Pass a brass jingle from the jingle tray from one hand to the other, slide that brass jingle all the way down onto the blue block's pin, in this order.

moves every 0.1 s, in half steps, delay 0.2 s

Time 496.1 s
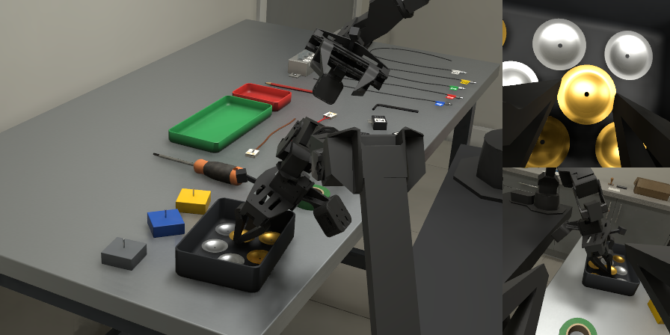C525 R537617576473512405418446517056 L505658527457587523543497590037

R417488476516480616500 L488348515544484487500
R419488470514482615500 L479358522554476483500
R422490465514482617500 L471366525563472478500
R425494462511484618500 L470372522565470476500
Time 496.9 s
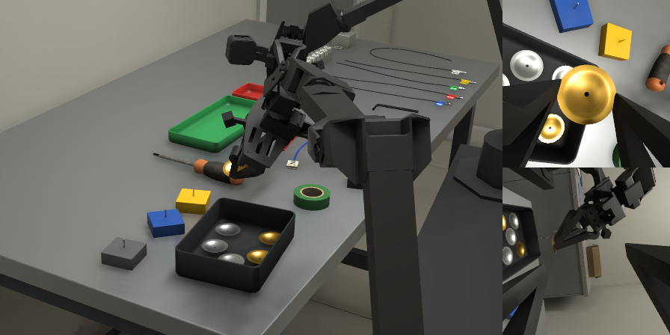C525 R513617568484502401527404494056 L501633532464580548519456588037

R441506449502492619500 L467366502564472474500
R445504439501492617500 L468370498559476476500
R449500428500494608500 L473376493554480478500
R456484416498496581500 L480390492543484485500
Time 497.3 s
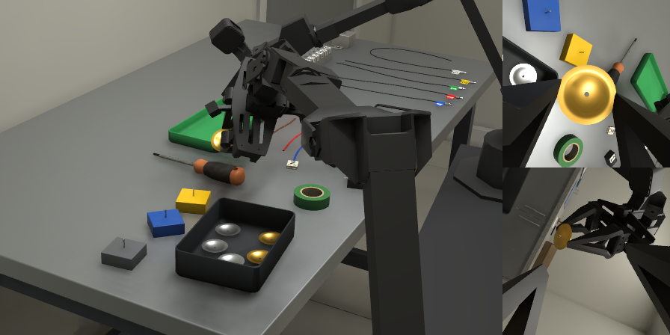C525 R503619561490497401579439494056 L496622534467570563498432574037

R465470409497498551500 L487404490534488490500
R474464419 L494418489
R484464438 L497430490
R491472462499500508500
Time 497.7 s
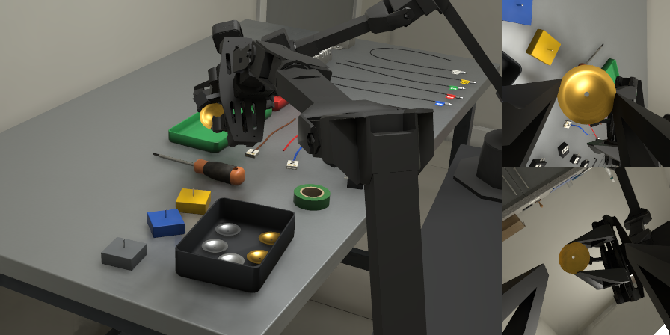C525 R497619549494493400597476496056 L492614534467562572485422561037

hold
hold
hold
R487476484494502504500
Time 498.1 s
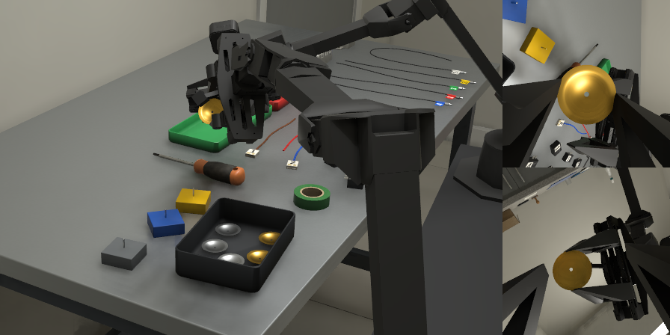C525 R496618543495493400598478496056 L492613534467561572484421559037

R477470471492502503500
R470464462490504503500
R469462458490504504500
R472464463
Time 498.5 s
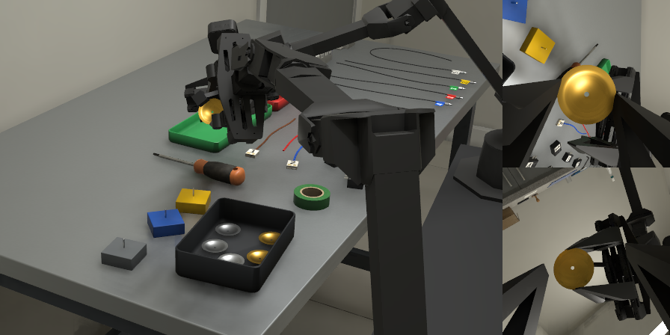C525 R494617542494492401597478496056 L492613534467561572484421559037

R476468469494502504500
R485472479
R490476487497500503500
hold
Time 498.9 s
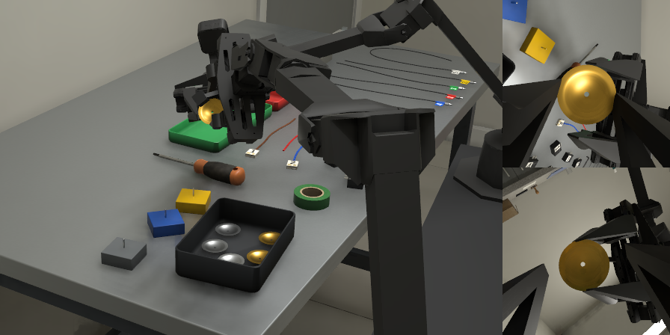C525 R490614536492489401597478495056 L492613534467561572484421559037

hold
R499478491
R499476487
R498476484
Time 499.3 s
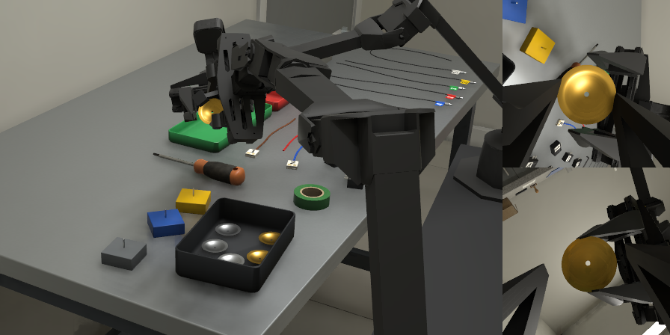C525 R489614535492489401597478495056 L492613534467561572484421559037

R499476487
R499478491
hold
hold
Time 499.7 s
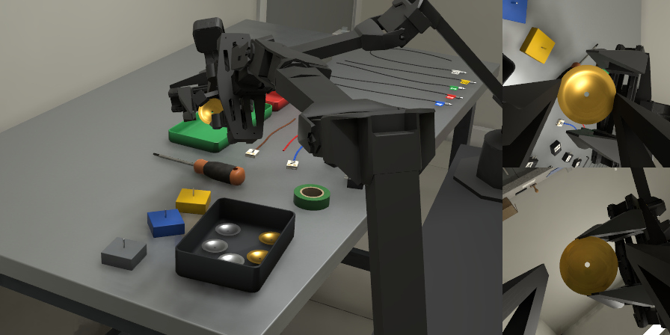C525 R489613534492489401597478495056 L492613534467561572484421559037

hold
R500478494
R502476494496498505500
hold
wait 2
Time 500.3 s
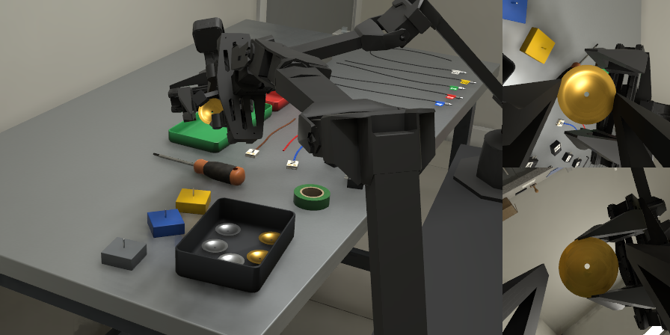C525 R489613533493488401597478495056 L492613534467561572484421559037

R501480496499498504500
hold
R503480497
hold
hold
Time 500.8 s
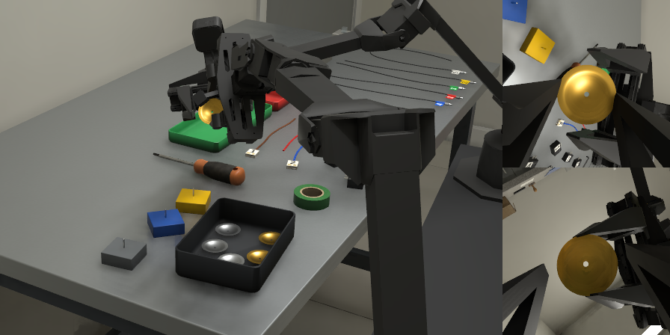C525 R489612533493488401597478496056 L492613534467561572484421559037

R503484499
R504488501
R504488501500498504500
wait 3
R501484503498500506460
R501484503498500506460
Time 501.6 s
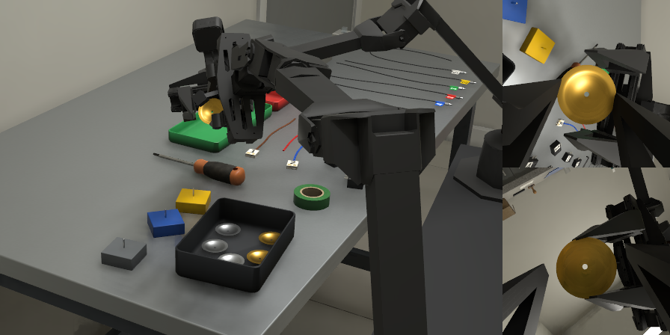C525 R489613533494489401598478496056 L492613534467561572484421559037

R501484503498500506460
R501484503499500504490
R501484503499500504490
R501484503499500504490
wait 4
L499440491512500503528
hold
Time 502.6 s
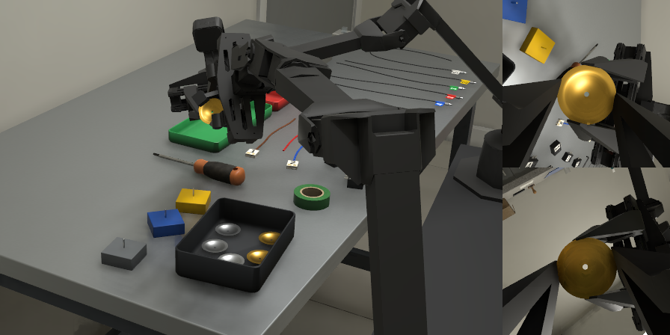C525 R490613533494489401598479496038 L492613534467561572484421559037

hold
hold
L501440492
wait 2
R507462503497500507500 L500432478
R515446506496500511500 L500424463509500504500
R519456523497498512500 L504410446
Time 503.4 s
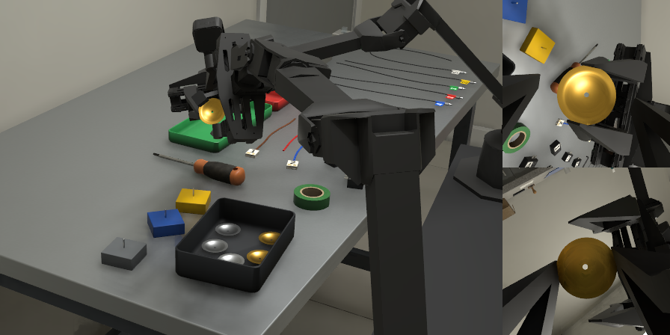C525 R490613533494489401598479496038 L492613534467561572484421559065

R525474534502498516500 L509398428
R535504520523492529500 L519386402
R547532491547488544500 L528378380509500504500
R552548462566480561500 L533382369
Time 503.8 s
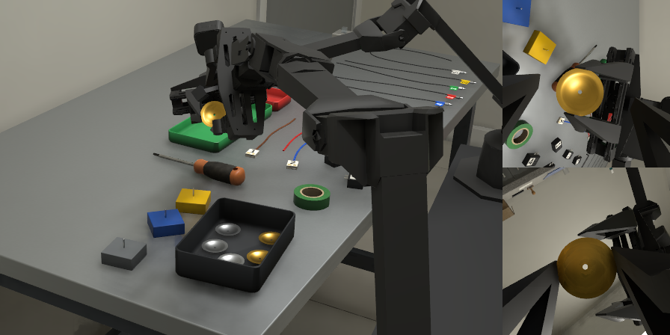C525 R491616536495490401598480497038 L493608528467561572485421559065

R550550449575474571500 L533396373
R546548454577468576500 L527418394507500503500
R537542467578464580500 L519436419
R523530485576462584500 L513450447
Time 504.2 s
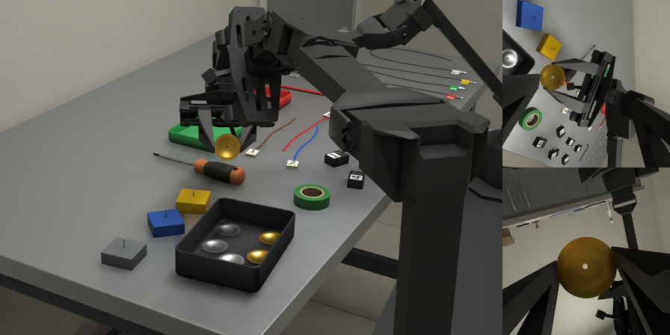C525 R498632531504523403600504505038 L497597511466560573485420559065

R510518497574460585500
R495504507571456586500 L504464478
R485492511569452586500
R474476518569448588500
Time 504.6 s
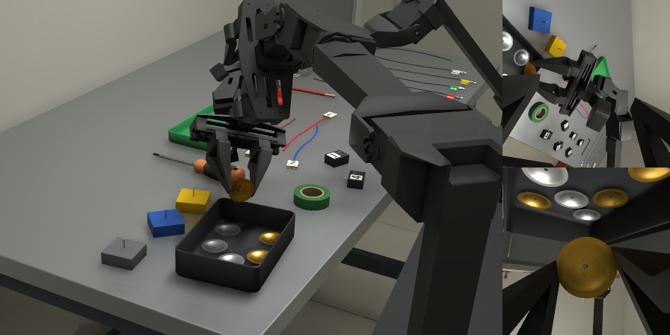C525 R502647529507563423588532534038 L499594505466560573486421559065

R464462520567446587500
R456442523567444587500
R448426522565444586500
R443408518566442584500
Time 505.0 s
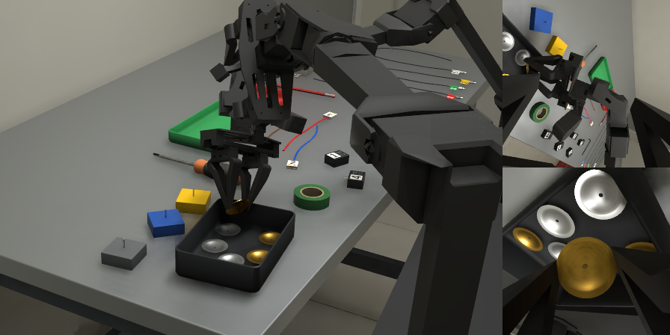C525 R500654533496588452558541570038 L499594504466560572485421559065

R438392514566440584500
R432376508566438582500
R428376503563440579500
R422428501550452559500
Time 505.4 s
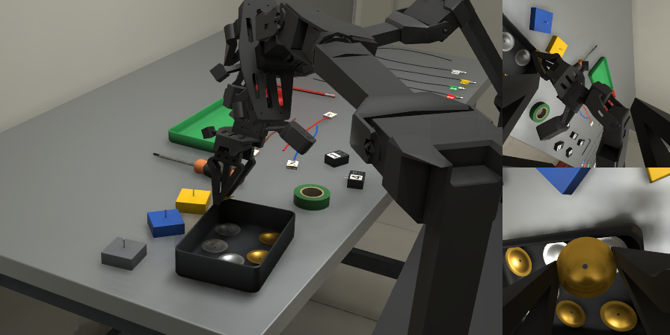C525 R493652537472594482517524596038 L499594504466560572485421559065

R419490502532470539500
R432526503
R449548503
R468524505
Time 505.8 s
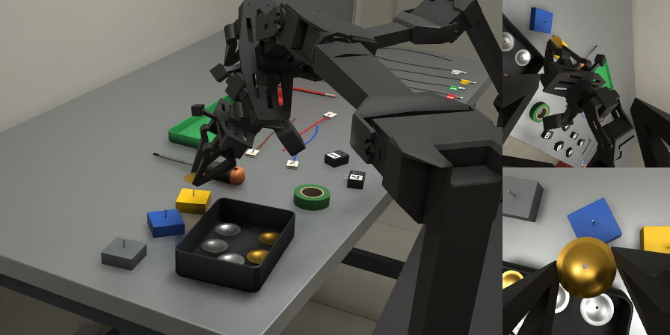C525 R482646538449586496489498599038 L499594504466560572485421559065

hold
hold
hold
R482488502
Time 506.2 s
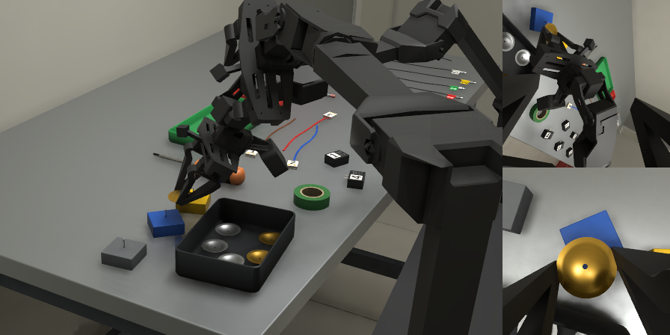C525 R478653538449586497488496599038 L499594504466560572485421559065

R475496503496500505500
R471506503
R468508505494500504500
R473506504
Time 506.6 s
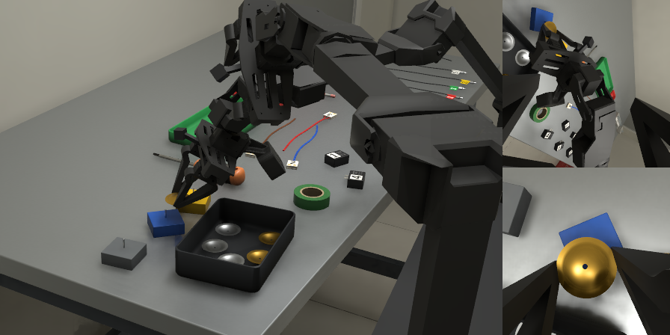C525 R476655538449586497488497599038 L499594504466560572485421559065

R477498504
R482492502
hold
hold
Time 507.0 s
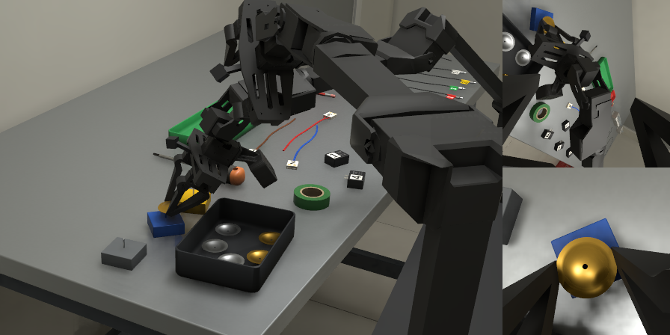C525 R474659539450586496488498599038 L499594504466560572485421559065

hold
R488484502
R488488504
R487490506
R488490504499500504500
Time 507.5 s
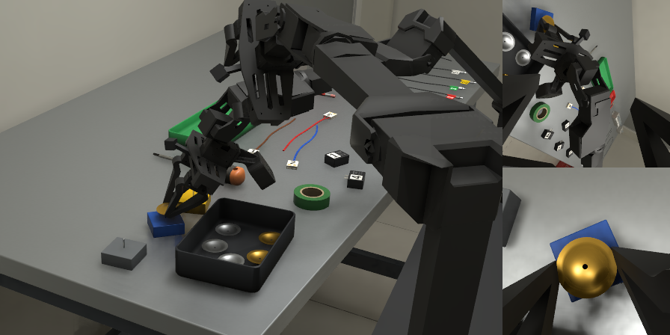C525 R474659539449586495488498599038 L499594504466560572485421559065

R490490504
R488488502
R488486502
R488488502
